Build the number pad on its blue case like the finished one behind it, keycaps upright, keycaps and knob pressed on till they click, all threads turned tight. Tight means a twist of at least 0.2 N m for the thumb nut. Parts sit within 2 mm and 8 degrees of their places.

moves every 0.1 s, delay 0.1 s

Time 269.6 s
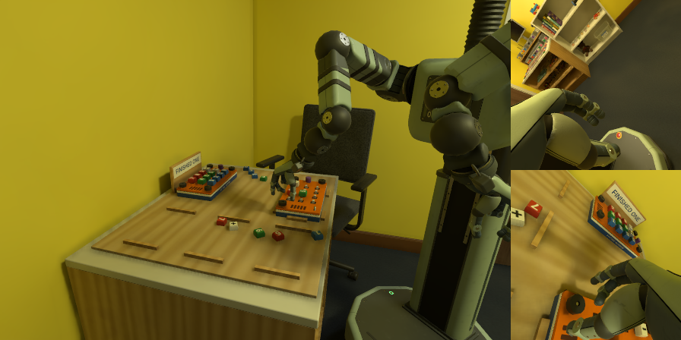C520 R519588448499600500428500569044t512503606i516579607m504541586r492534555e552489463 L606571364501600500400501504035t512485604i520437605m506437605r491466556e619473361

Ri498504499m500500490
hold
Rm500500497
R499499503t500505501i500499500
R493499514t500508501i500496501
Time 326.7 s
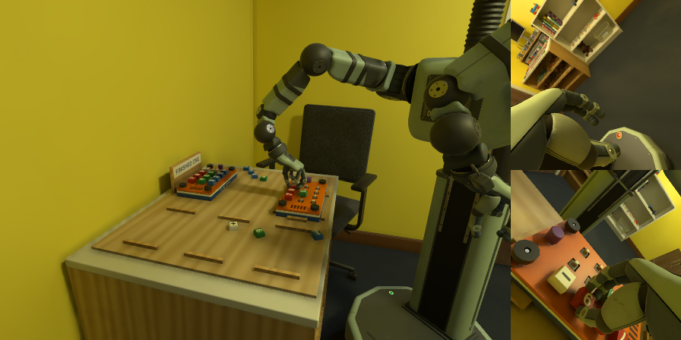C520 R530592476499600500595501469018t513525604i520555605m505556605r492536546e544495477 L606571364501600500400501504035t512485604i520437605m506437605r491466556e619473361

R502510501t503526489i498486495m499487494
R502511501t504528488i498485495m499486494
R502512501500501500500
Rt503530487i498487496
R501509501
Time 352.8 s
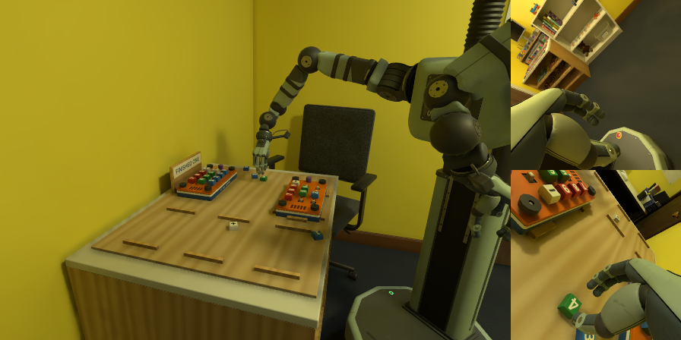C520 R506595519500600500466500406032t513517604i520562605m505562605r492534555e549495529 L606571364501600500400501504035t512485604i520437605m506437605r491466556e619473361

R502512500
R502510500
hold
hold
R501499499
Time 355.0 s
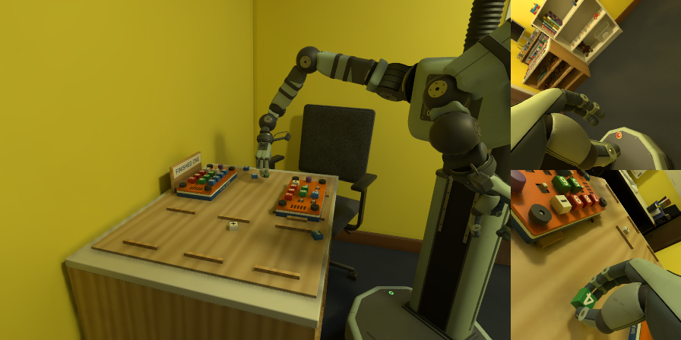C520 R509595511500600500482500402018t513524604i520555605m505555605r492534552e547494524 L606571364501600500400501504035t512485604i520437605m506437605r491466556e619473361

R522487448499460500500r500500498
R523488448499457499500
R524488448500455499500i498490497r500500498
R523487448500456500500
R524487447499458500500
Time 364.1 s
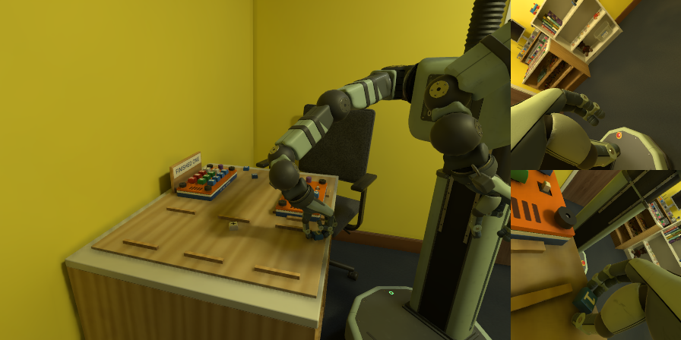C520 R537601415500600499597500525032t512516605i520562605m505561605r492534556e554526455 L606571363501600500400501504035t512485604i520437605m506437605r491466556e619473361

hold
R502499501
hold
Rt500505500i500497500m500496500
R501499501500499500500t500506500i500495500m500495500
Rt500506500m500495500
R502499502t500506500i500495500m500495500
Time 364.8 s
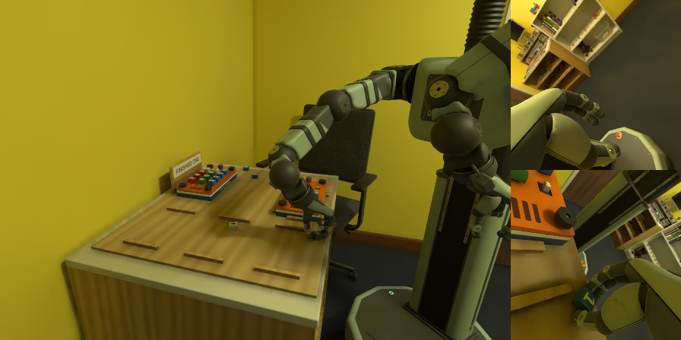C520 R538601415500600499597500526024t512521605i520558605m505558605r492534556e554526455 L606571363501600500400501504035t512485604i520437605m506437605r491466556e619473361

Rt500505500i500495500m500495500
Rt500501499i500499500m500499499
Rt501509497i499497499m500496498r500500499
Rt502517495i499494498m500493497r500500497
Rt502521493i499491497m499491496
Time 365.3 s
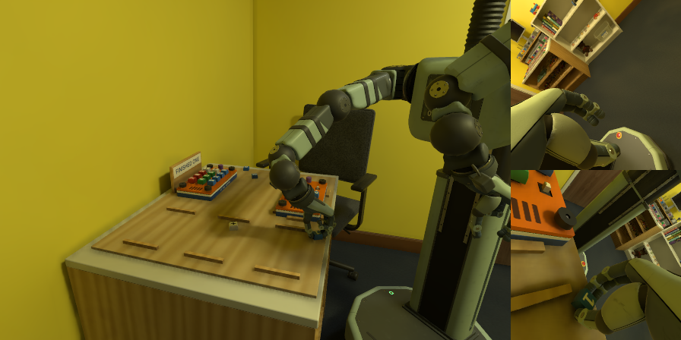C520 R538601416500600500597500526020t513523604i520556605m505555605r492534555e554526455 L606571363501600500400501504035t512485604i520437605m506437605r491466556e619473361

hold
R502490503500501501500i499491497m499490496r500500498
R502474506500504501500r500500498
R502466512500515500500r500500498
R504472522500532500500
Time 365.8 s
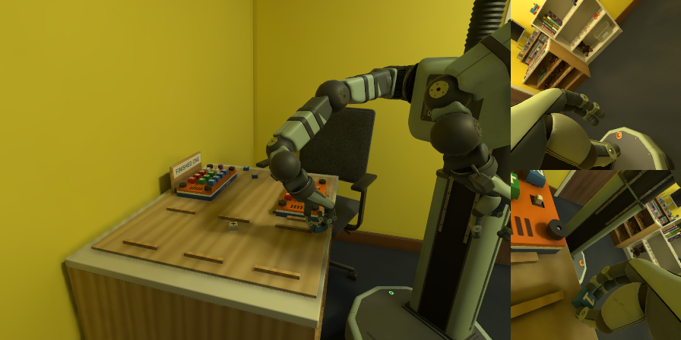C520 R538594417499600500598501521018t513524604i520556605m505555605r492534551e553520455 L606571363501600500400501504035t512485604i520437605m506437605r491466556e619473361

R505481529501545500500r500500498e498439512
R505488530501550499500e501445517
R505494528500550499500
R504497527500550500500r500501498
R504498527501550500500
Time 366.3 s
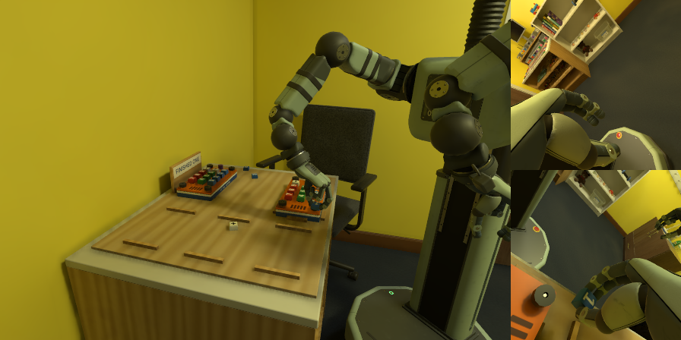C520 R539587431499600500579500439018t513524604i520556605m505555605r492534549e552490462 L606571364501600500400501504035t512485604i520437605m506437605r491466556e619473361

R504497527501550500500
R504497528500549500500
R505497530500549500500r499501499
R505501529501544500500
R504507527501535501500
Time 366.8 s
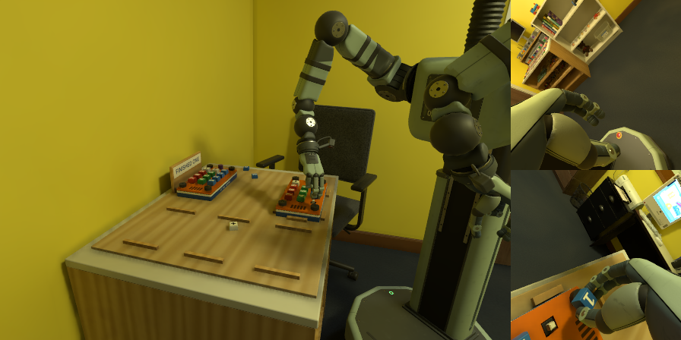C520 R541586446500600500498500400018t513524604i520556605m505555605r491535547e553475475 L606571364501600500400501504035t512485604i520437605m506437605r491466556e619473361

R503508520501523501500
R501504509500510500500
R501501502500503500500
hold
hold
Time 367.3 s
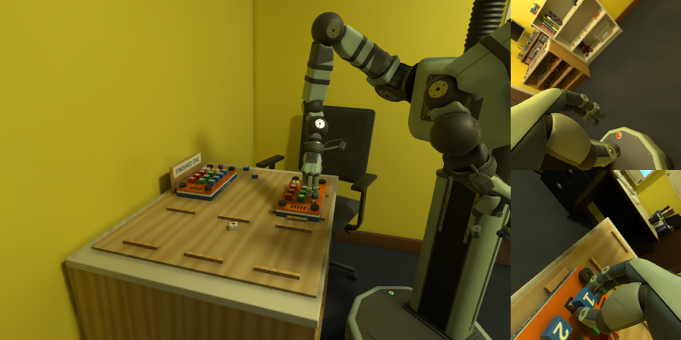C520 R542589453499600500469500405018t513524604i520556605m505555605r491536547e552475480 L606571364501600500400501504035t512485604i520437605m506437605r491466556e619473361

R501501500500499501500
R502503500500498501500
R502504500500497501500
R502505500500497501500
R502505500500498501500
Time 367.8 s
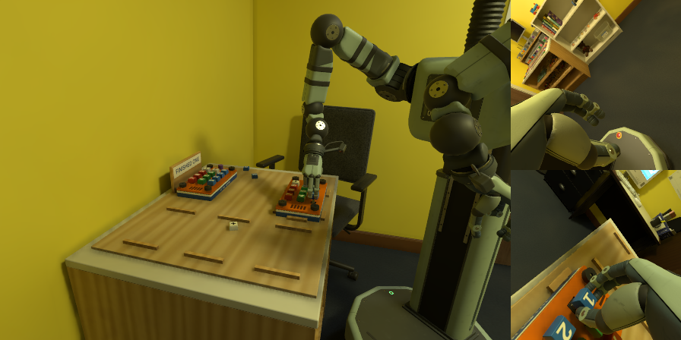C520 R542590453498600501472500404018t513524604i520556605m505555605r491536547e551476479 L606571364501600500400501504035t512485604i520437605m506437605r491466556e619473361

R502505500
R501505500
R500505501
hold
R501499500
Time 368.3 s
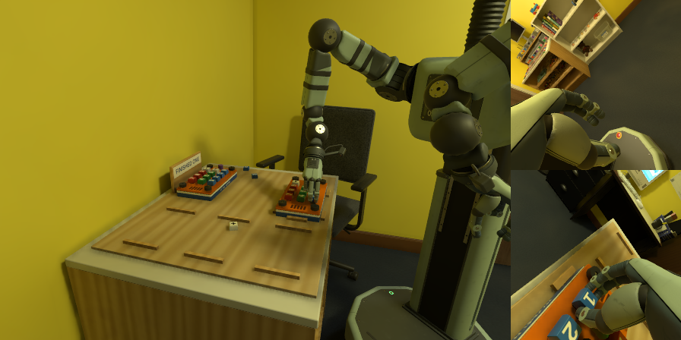C520 R542593453497600500473500404018t512524604i520556605m505555605r491536547e550479479 L606571364501600500400501504035t512485604i520437605m506437605r491466556e619473361

hold
hold
hold
hold
hold
R501506501
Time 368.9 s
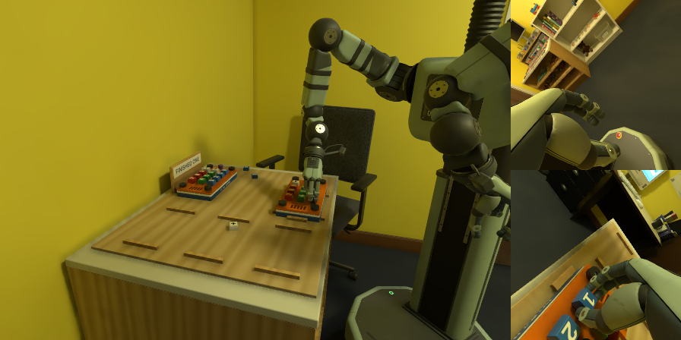C520 R542592453497600501473500404018t512524604i520555605m505555605r491536547e550479479 L606571364501600500400501504035t512485604i520437605m506437605r491466556e619473361

R501512502t502527489i498486496m500487495
R501513502500501500500t503529488m500486495
R501514502t504530487m500486495
hold
R501508502
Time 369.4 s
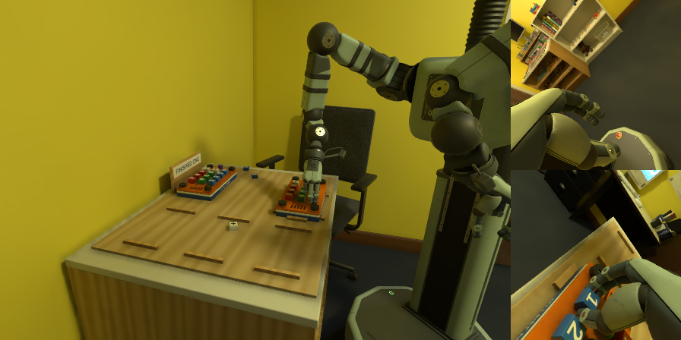C520 R542595453497600500472499404018t511524604i520554605m505554604r491536547e548482479 L607571364500600500400500504035t512485604i520437605m506437605r491466556e619473361

R501502502
R501498502
R502498502
hold
hold
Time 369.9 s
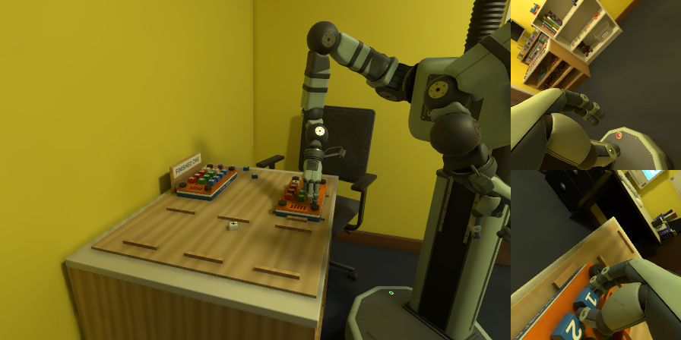C520 R542594453497600500473500404018t512524604i520555605m506555605r491536547e549481480 L606571363501600500400501504035t512485604i520437605m506437605r491466556e619473361

R501500501t502516495i499493498m499492497
R501500500500499500500t500499500i500499500m500499500
Ri500501500m500501500
R501500501500500500500
R501500501t500500499i500501500m500501500
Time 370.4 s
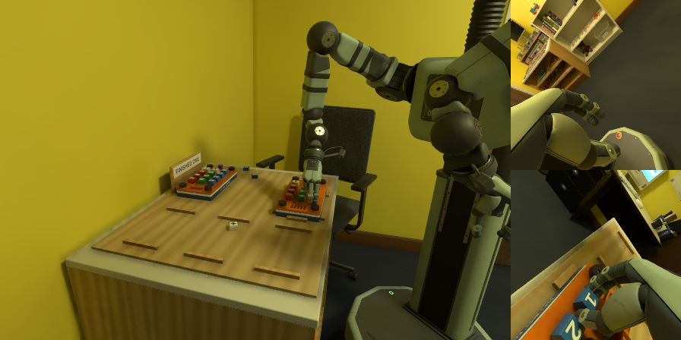C520 R542594453497600500473499404021t512522604i520556605m506556605r491536547e549481480 L606571364501600500400501504035t512485604i520437605m506437605r491466556e619473361

R501499501t500499500i500501500m500501500
R501497501t500495500i500505500m500505500
R501494501t501492500i500506500m500506500r500499504
R501491501t501491500i500504500m500504500r500499505
R501489501t501492500i500501500r500500505
R501486501t501493501r500499505
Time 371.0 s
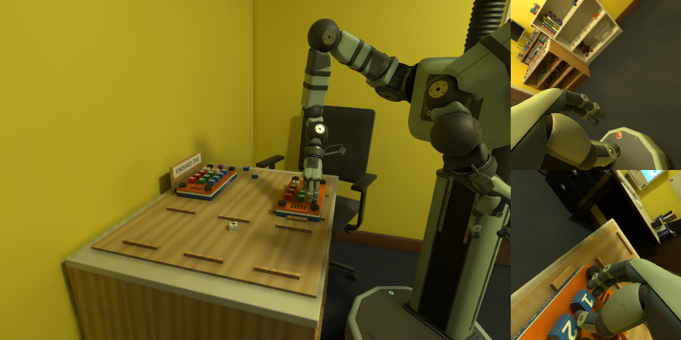C520 R542592453497600500473499404030t512519604i520562605m506562605r491535550e550479480 L606571364501600500400501504035t512485604i520437605m506437605r491466556e619473361

R498483499500501500500
R486489494500506500500t500501501
R471497488500512500500t500504500r501500501
R458502483500519500500
R451503480500526499500r500500501
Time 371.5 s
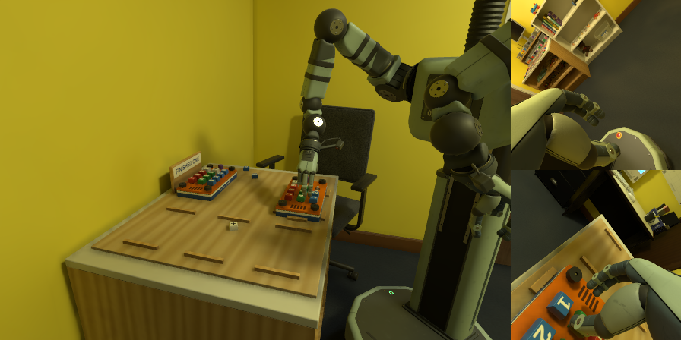C520 R536586451497600500464499407035t513514605i520562605m506562605r491534555e553474478 L606571364501600500400501504035t512485604i520437605m506437605r491466556e619473361

R448502478500532499500
R447501478499535500500
R446501478499536500500
R447502479500536500500
R447503479500533500500
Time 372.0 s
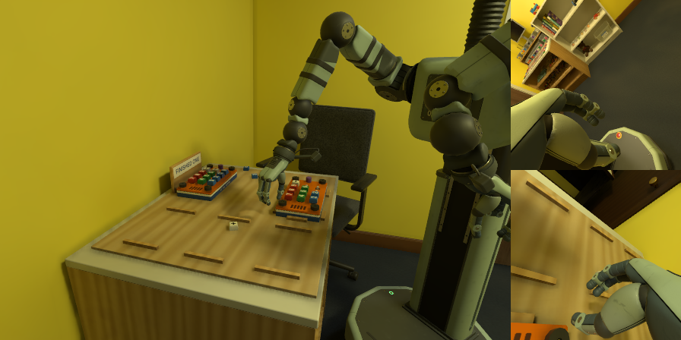C520 R507588439500600501419500441033t513516605i520562605m506562605r491534556e556478466 L606571364501600500400501504035t512485604i520437605m506437605r491466556e619473361

R450504480500529500500
R459509485499522500500
R471513490499514501500
R486510496500507501500
R497503499
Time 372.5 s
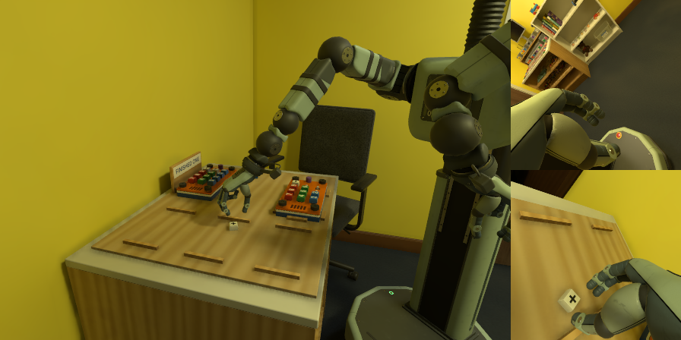C520 R483591429500600499401500484033t513516605i520562605m506562605r491534556e553495458 L606571363501600500400501504035t512485604i520437605m506437605r491466556e619473361

hold
hold
R501506501
R501512500
R501513500
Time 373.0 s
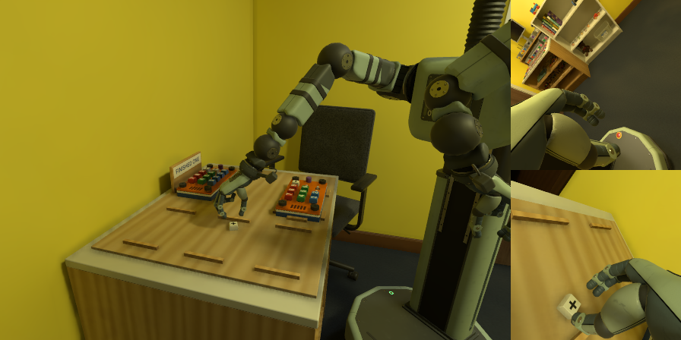C520 R482593428500600500401500486033t513516605i520562605m506562605r491534556e553497457 L606571364501600500400501504035t512485604i520437605m506437605r491466556e619473361

R501511500
R501510501
R501509501
hold
R501501501500499500500
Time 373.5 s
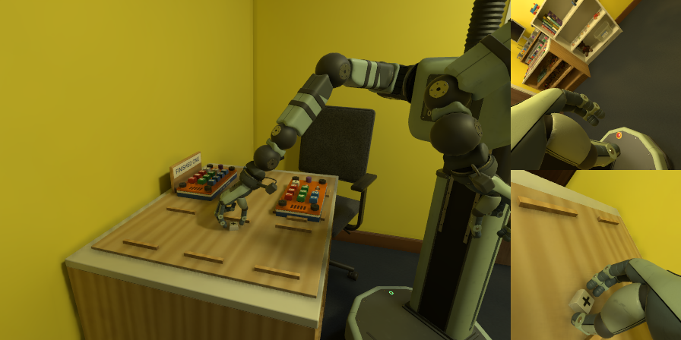C520 R482600428500600500401500486033t513516605i520562605m506562605r491534556e552503457 L606571364501600500400501504035t512485604i520437605m506437605r491466556e619473361

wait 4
R501499500
hold
R501499500
hold
hold
Rt499502500i500498500m500498500
Rt499505500i500495500m500495500
Ri500495500m500495500
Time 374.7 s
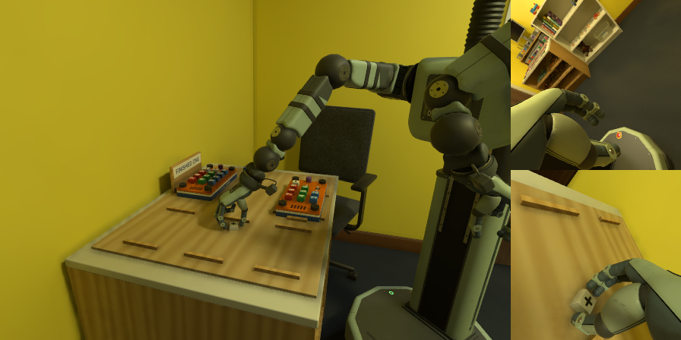C520 R482600428500600500401500485032t513517605i520561605m506562605r491534556e552503457 L606571364501600500400501504035t512485604i520437605m506437605r491466556e619473361

Rt500505500i500495500m500495500
Rt500505500i500494500m500495500
Ri500494500m500495500
Rt500503499i499498499m499498499
Rt501512497i499496498m499496498r500500498
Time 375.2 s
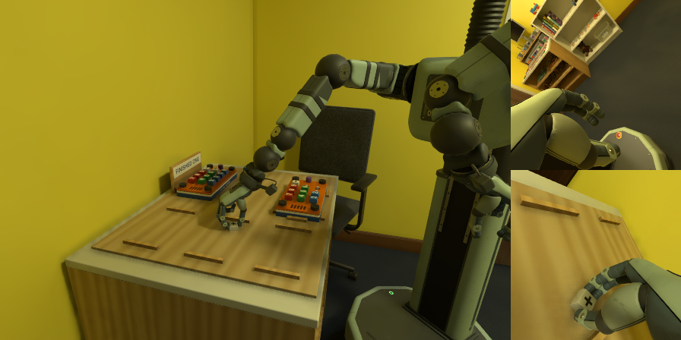C520 R482600428500600500401500485021t512521605i520554606m506555606r491534556e552503457 L606571364501600500400501504035t512485604i520437605m506437605r491466556e619473361

Rt502519494i499493497m499493496
R501497501t502520493i499491497m500491496r500500497
R506485505500502500500t502520493i499490497m500490496
R513474511500507501500r500500498
R525474522500518501500t502519494r500500498
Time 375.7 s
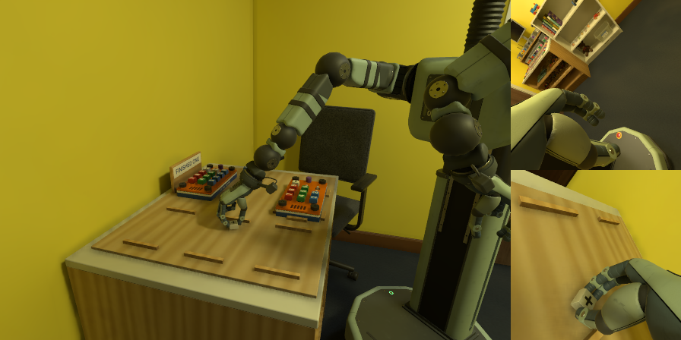C520 R483598429500600500401500486018t513524604i520554605m505555605r491534553e552500457 L606571363501600500400501504035t512485604i520437605m506437605r491466556e619473361

R537481533501528500500r500500498
R543487538501537499500
R544490539501543499500i498490497r500501498
R542491539501546500500
R541492538501547500500
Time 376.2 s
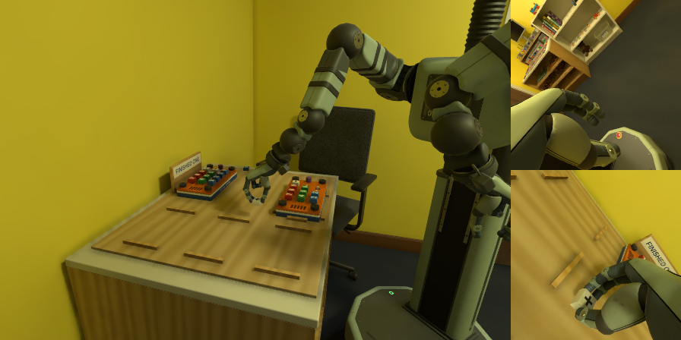C520 R501589446500600500409500540018t512524604i520554605m506554605r491534550e558485456 L606571364501600500400501504035t512485604i520437605m506437605r491466556e619473361

R541492538501548500500r500501498e500494504
R541492538501548500500e496495510
R542491538500547500500e491494519
R543491540500547500500e488492528
R543493541500543500500
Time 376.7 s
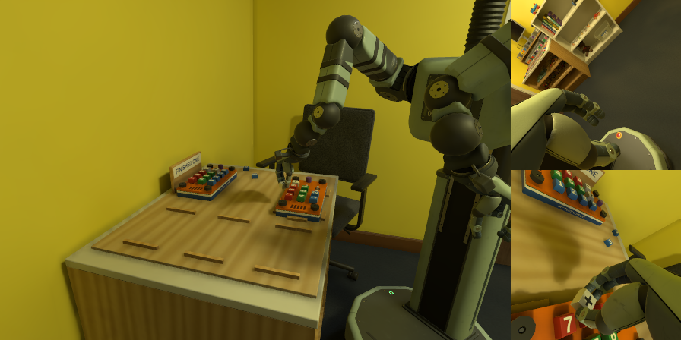C520 R523585466499600499472500596018t512524604i520554605m506554605r491536547e557480461 L606571363501600500400501504035t512485604i520437605m506437605r491466556e619473361

R541497539501536499500
R532509529500525499500
R521519518500516500500
R510515509
R504505503500502499500
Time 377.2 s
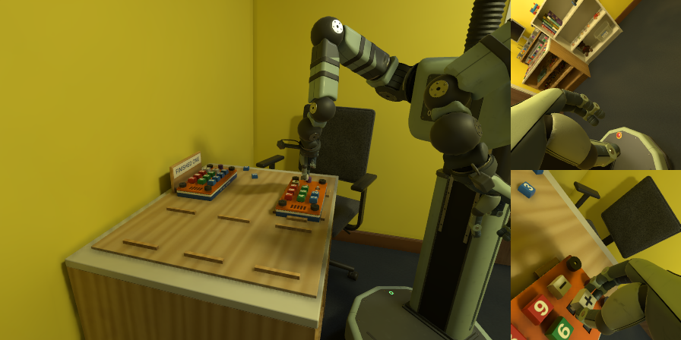C520 R541587483499600500529501596018t512524604i520554605m506554605r491536547e550479477 L606571364501600500400501504035t512485604i520437605m506437605r491466556e619473361

R501500500
R501499500500500500500
hold
R502502500499500501500
R503504500498501501500
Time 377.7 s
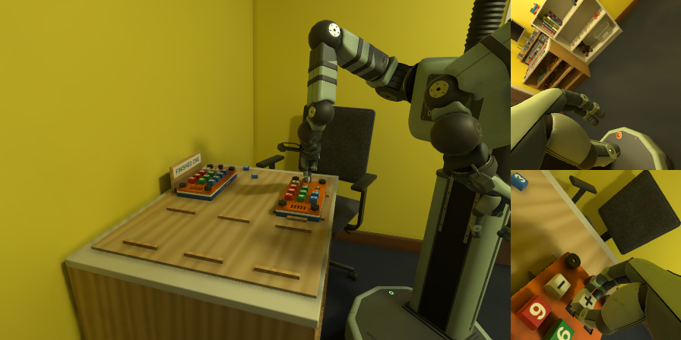C520 R542589483500600500531500595018t512524604i520554605m506554605r491536547e549481477 L606571364501600500400501504035t512485604i520437605m506437605r491466556e619473361

R503504500498502501500
R503504500498501501500
R503504501
R502503501
R501503501
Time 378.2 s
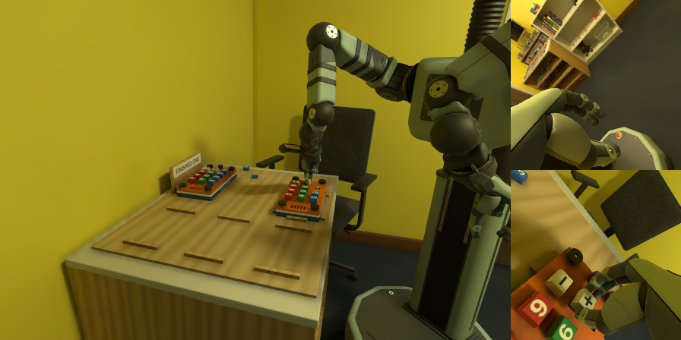C520 R543591483498600497532504595018t512524604i520554605m506554605r491536547e548482479 L606571364501600500400501504035t512485604i520437605m506437605r491466556e619473361

R500504500
R501504500
R501504500
hold
hold
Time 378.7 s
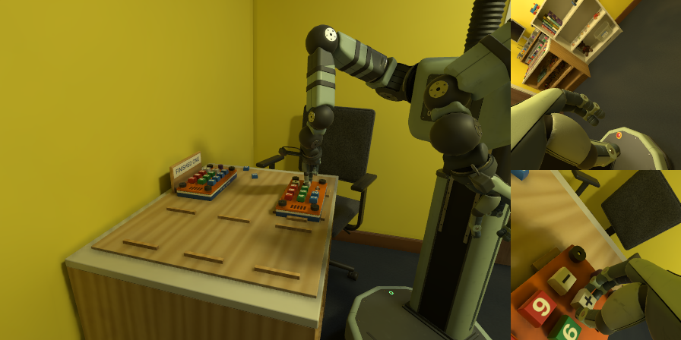C520 R543593483498600497532504595018t512524604i520554605m506554605r491536547e548484478 L606571364501600500400501504035t512485604i520437605m506437605r491466556e619473361

R501500500
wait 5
R501505501t502523492i498488497m499489496
R501510501t503528488i498485495m499487494
R501511501t503530487m499486494
R502512501t504530487
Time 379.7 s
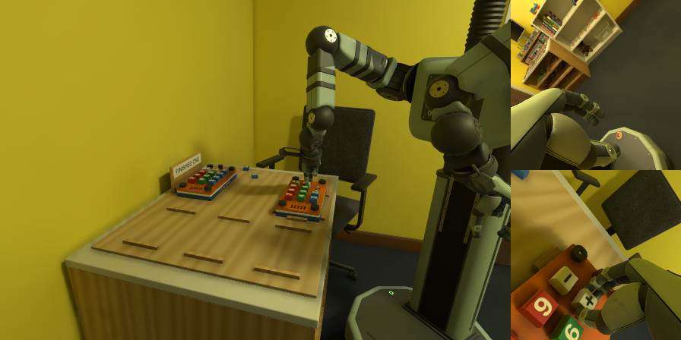C520 R543594483497600497532504595018t512523604i520554605m505554605r491536547e547484478 L607571363501600500400501504035t512485604i520437605m506437605r491466556e619473361

Rr500501499
R501509500
R501503500
R501499500
R501499500
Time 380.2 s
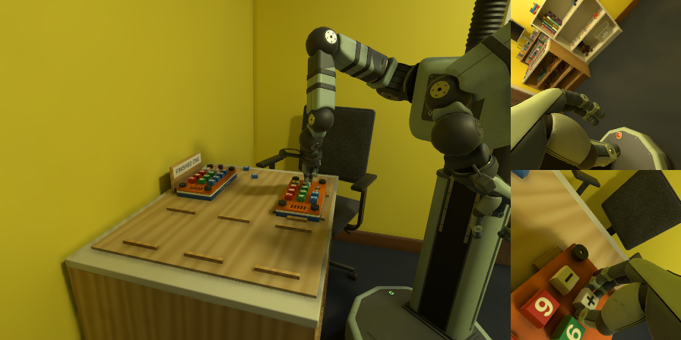C520 R543594483497600497532504595018t512523604i520553605m505553604r491537546e547485478 L607571363501600500400501504035t512485604i520437605m506437605r491466556e619473361

hold
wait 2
Rt502523492i498489496m500489496
R501500501t501508498i499496499m500496499
Rt500499500i500501500m499500500
Rm499501500
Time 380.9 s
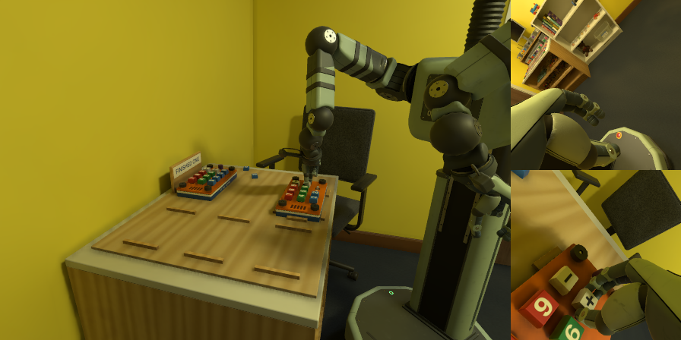C520 R543594483498600497532504595019t512522604i520554605m506554604r491537546e548484478 L606571364501600500400501504035t512485604i520437605m506437605r491466556e619473361

R500499500i500501500m500501500
R500498500t500500499i500501500m500501500
R501496500t500498500i500503500m500503500
R501494500t500494500i500507500m500507500r500499502
R501492501t500496500i500506500r500499504
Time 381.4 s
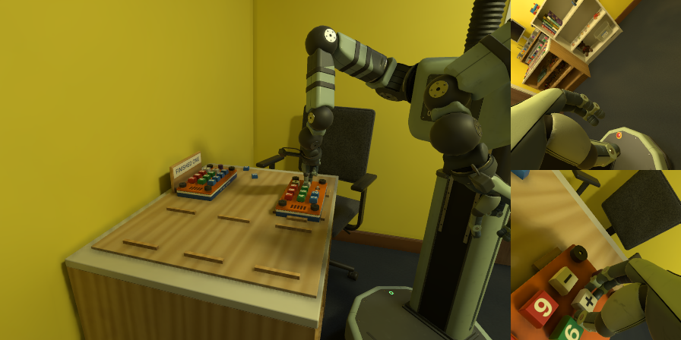C520 R543593483498600497532504595024t512520604i520556605m505556605r491537546e548484478 L606571364501600500400501504035t512485604i520437605m506437605r491466556e619473361

R501490501m500503500r500499504
R501486500i500501500r500499505
R499484502r500499504
R490490511501498500500r500499504
R480498521501496500500t500501501m500500501
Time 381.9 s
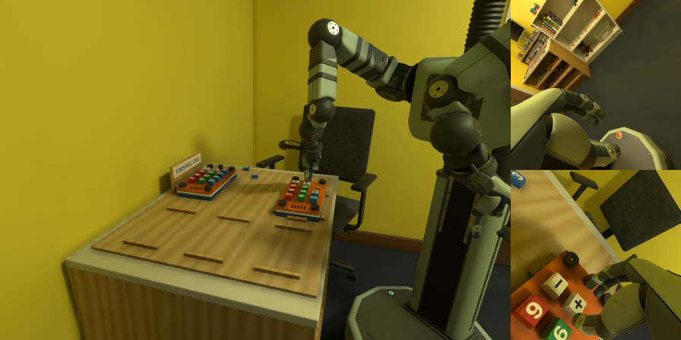C520 R543587484498600497532504595033t512516604i520562605m505562605r491535553e550479480 L606571364501600500400501504035t512485604i520437605m506437605r491466556e619473361

R470504529500493500500
R465506534500490500500t500501500
R463506538501487499500
R462505538501486500500
R462505538501486500500
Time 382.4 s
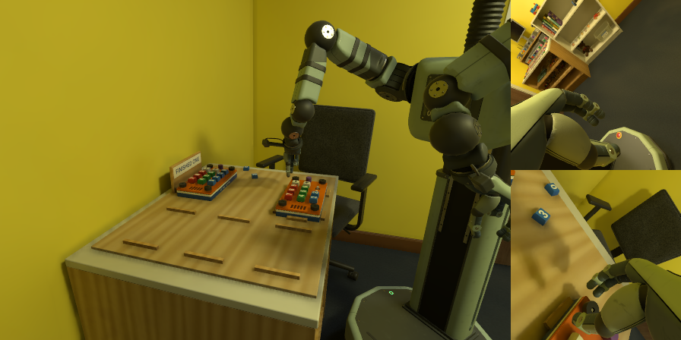C520 R526589499499600497517503598032t512517605i520562605m505562606r491534555e548480485 L606571364501600500400501504035t512485604i520437605m506437605r491466556e619473361

R462506538501486500500
R462506537501487500500
R464505535501488500500
R469504531501491501500
R476503525501494501500
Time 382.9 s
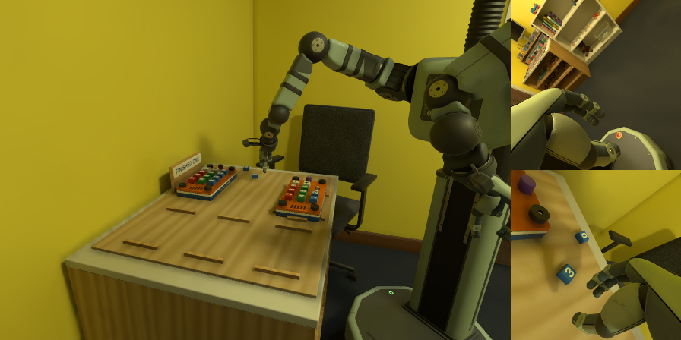C520 R505592519501600499492501600032t512517604i520562605m505562606r491534555e544487491 L606571364501600500400501504035t512485604i520437605m506437605r491466556e619473361

R487501514
hold
R502499500
hold
hold
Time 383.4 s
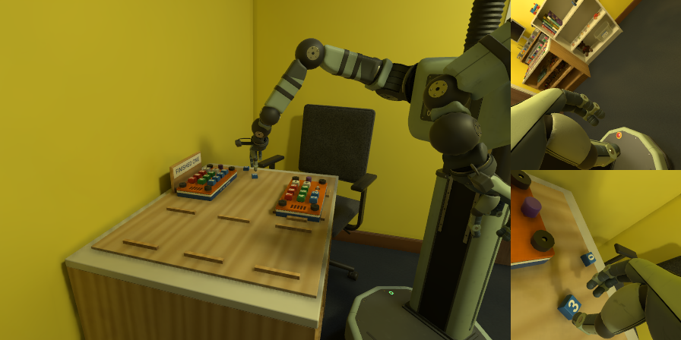C520 R498593526500600500487500599032t512517604i520562605m505562606r491534555e543491494 L606571364501600500400501504035t512485604i520437605m506437605r491466556e619473361

hold
R501499499
hold
R502499499
hold
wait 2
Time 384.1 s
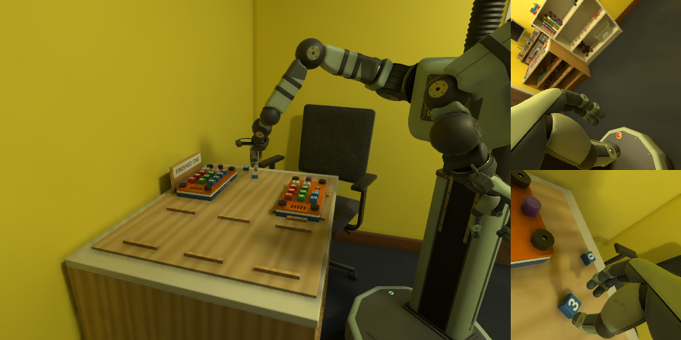C520 R498593526500600500487500599032t512517604i520562605m505562606r491534555e543491493 L606571364501600500400501504035t512485604i520437605m506437605r491466556e619473361

R501505500
R500512501
R500514501
R501513500
R502511500
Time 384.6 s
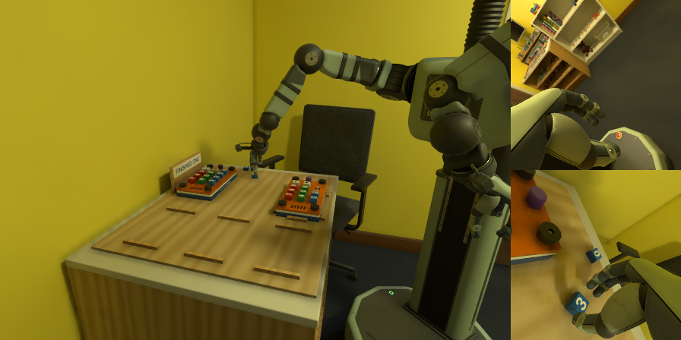C520 R498598526500600500487500599032t512517604i520562605m505562606r491534555e542495493 L606571364501600500400501504035t512485604i520437605m506437605r491466556e619473361

R501508500
R501504500
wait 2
Rt500501500i500498500m500498500
Rt500505500i500495500m500494500
Ri500495500
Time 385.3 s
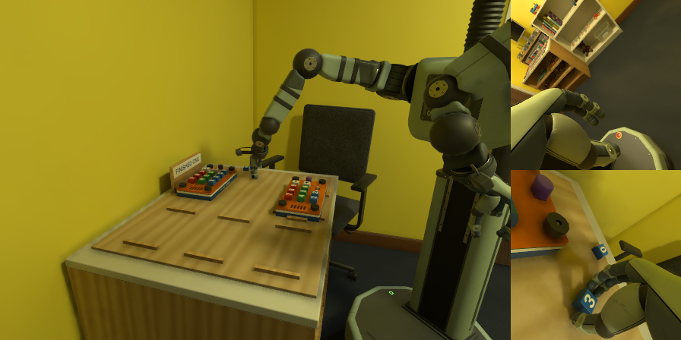C520 R498601526500600500487500599032t512517604i520562605m505561606r491534555e541498493 L606571364501600500400501504035t512485604i520437605m506437605r491466556e619473361

Rt500504500i500495500m500494500
Rt500504500i500495500m500494500
Rt500499500i500495500m500499499
Rt500501500i500499500m500498499
Rt501509498i499497499m500495498
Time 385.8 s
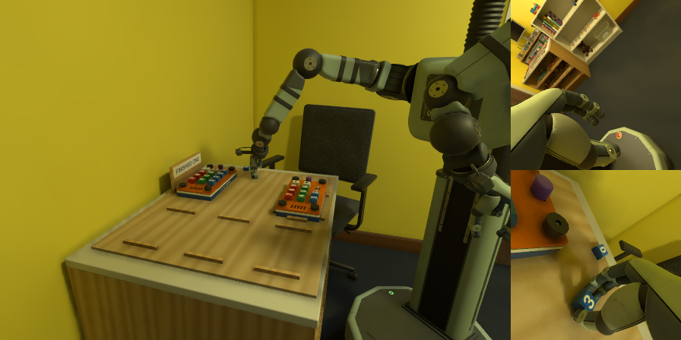C520 R498601526500600500487500599021t512521605i520555606m505555606r491534555e541498493 L606571364501600500400501504035t512485604i520437605m506437605r491466556e619473361

Rt502518495i499494498m500492497r500500498
R502498498t502522493i499491497m500490496
R509489491500501500500r500500498
R517479482500502500500i499490497m499489496r500500498
R527478470500505500500r500500498
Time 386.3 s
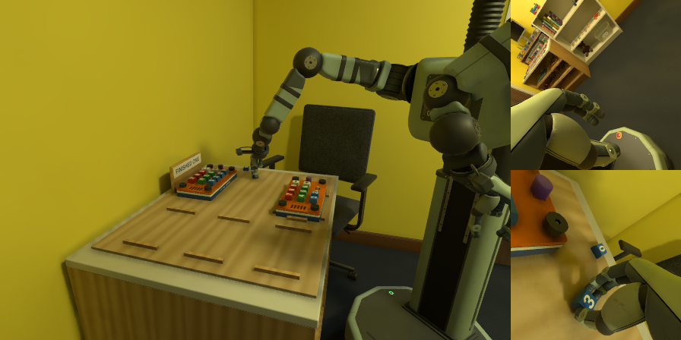C520 R499600525500600500488500599018t513523604i520554605m505554605r491534553e541496492 L606571364501600500400501504035t512485604i520437605m506437605r491466556e619473361

R536482461500508500500i498491497r500500498
R540485457500510500500
R541487456500511500500m500490496r500500498
R541487456500512500500
R541487456500513499500
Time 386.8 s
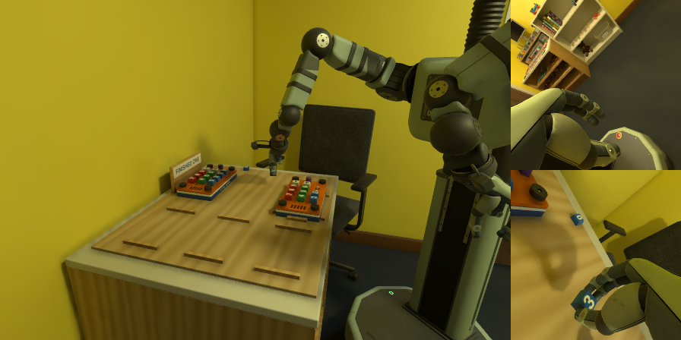C520 R517591505499600500503500600018t513522604i520554605m504553605r491534550e546484485 L606571364501600500400501504035t512485604i520437605m506437605r491466556e619473361

R541487456500513499500r500501498
R540488456500512500500
R541489456500510500500
R539493459499509499500
R530506468499507499500r500501499
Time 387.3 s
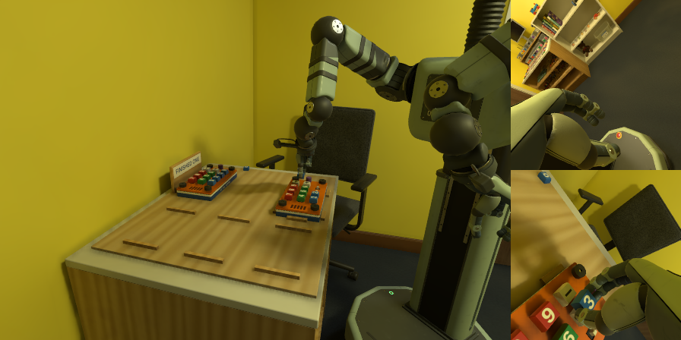C520 R540584481500600500524500597018t513522604i520554605m505553605r491535548e551478476 L606571364501600500400501504035t512485604i520437605m506437605r491466556e619473361

R520518480500504500500
R509515491
hold
hold
R501499501
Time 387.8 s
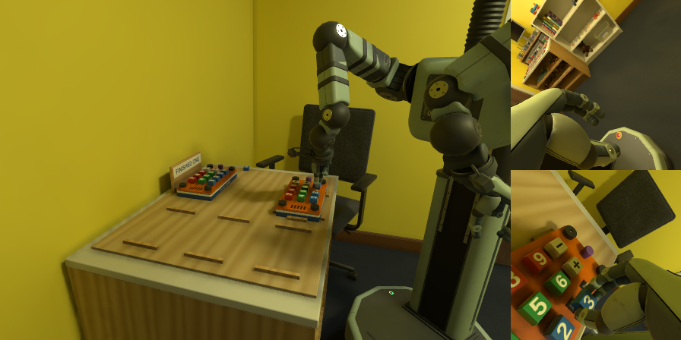C520 R548589470500600500531500595018t513522604i520554605m505553605r491536547e552482470 L606571363501600500400501504035t512485604i520437605m506437605r491466556e619473361

hold
hold
R500500501
hold
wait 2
R500501502499500500500
